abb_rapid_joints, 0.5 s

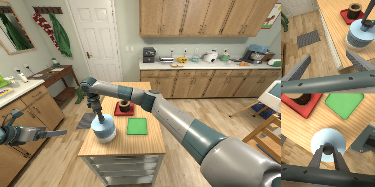R joints 78 -5 -73 70 -109 102 146, 627 136 194, 0 0 -100, -96 -27 0, 35. L joints 47 80 -51 127 -114 56 26, 573 387 217, 57 -24 -79, -39 -92 0, 128. Torso joints 821. Base. Camera 142 -18 703, 79 -20 -58, -25 -97 0
T_ROB_R: MoveAbsJ [77.5,-5.2,-73.0,69.9,-108.5,102.2,145.7], vmax, fine, tool0;
T_ROB_R: g_MoveTo 34.6;
T_ROB_L: MoveAbsJ [46.8,80.0,-51.3,126.6,-114.0,55.5,26.3], vmax, fine, tool0;
T_ROB_L: g_MoveTo 127.7;
Set_torso [821.0];
Set_base [0.0,0.0,0.0];

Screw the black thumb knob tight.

T_ROB_R: MoveAbsJ [76.7,-5.6,-71.6,69.8,-109.9,103.3,163.6], vmax, fine, tool0;
T_ROB_R: g_MoveTo 24.9;
